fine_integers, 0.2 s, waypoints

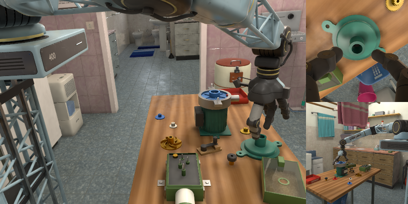R 767 32 85, 2 2 -100, 69 72 3, 51, tips 0 -38 175, 30 112 167, 0 37 178, -30 114 165. Base. Camera 486 -658 488, -8 92 -39, 100 6 -7
76734,3210,8504,11671,29016,419,5098,0,-3763,17540,3034,11226,16655,0,3666,17771,-3034,11442,16512,0,0,0

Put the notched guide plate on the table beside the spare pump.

75940,4319,13636,8262,30274,386,5130,0,-3808,17564,3034,12372,15771,0,3641,17869,-3034,12383,15763,0,0,-1
